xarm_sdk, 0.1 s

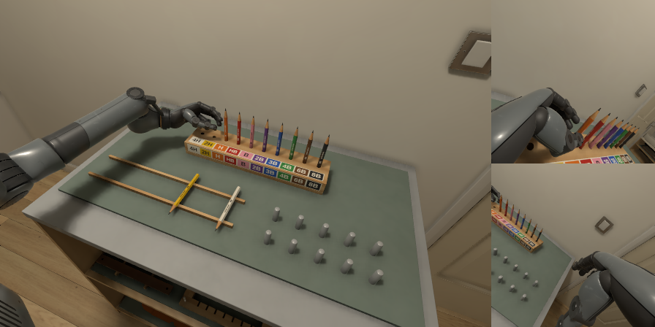R 565 -279 333, 0 1 -100, 92 38 0, 96, tips 17 -13 122, 29 106 123, 6 107 125, -18 107 121. L 646 353 114, 31 -92 -23, -95 -30 -7, 15, tips 17 -30 123, 25 -62 124, 6 -62 125, -13 -42 57. Base. Camera 209 -131 562, 56 46 -69, 66 -75 4
right.set_servo_cartesian([564.7, -278.9, 332.6, 179.8, -0.3, 112.5])
right.set_gripper_position(850)
right.move_thumb(16.8, -12.7, 121.9)
right.move_index(29.1, 106.0, 123.5)
right.move_middle(5.6, 107.0, 124.6)
right.move_ring(-18.0, 106.8, 121.1)
left.set_servo_cartesian([646.3, 353.1, 113.7, -162.2, -76.1, -90.1])
left.set_gripper_position(137)
left.move_thumb(16.8, -30.1, 123.1)
left.move_index(24.9, -62.2, 124.2)
left.move_middle(5.6, -61.9, 124.7)
left.move_ring(-13.4, -41.5, 57.4)
base.move(0.0, 0.0, 0.0)

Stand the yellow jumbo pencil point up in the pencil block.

right.set_servo_cartesian([564.9, -279.0, 332.5, 179.8, -0.3, 112.5])
left.set_servo_cartesian([627.2, 352.6, 115.7, -149.5, -66.7, -108.5])
left.set_gripper_position(172)
left.move_thumb(16.8, -28.1, 123.1)
left.move_index(25.6, -64.7, 124.2)
left.move_middle(5.6, -64.9, 124.7)
left.move_ring(-13.4, -39.4, 63.6)
